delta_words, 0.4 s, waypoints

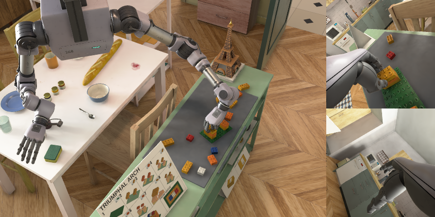R -583 1253 925, -31 71 -63, 18 -61 -77, 96, tips 15 -12 123, 26 105 124, 5 106 125, -16 106 122, -40 102 103. L 213 1489 1272, -1 100 2, 76 -1 64, 25, tips 15 -25 124, 22 -65 126, 5 -65 125, -12 -43 56, -28 -40 51. Base. Camera 2356, -2 72 69, 100 3 0

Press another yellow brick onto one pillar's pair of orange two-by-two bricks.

R right 0 L left 2 down 16 away 2 tipaway 0 close 15t506457480i498524490m500520491r500500500l500501500 B500500500
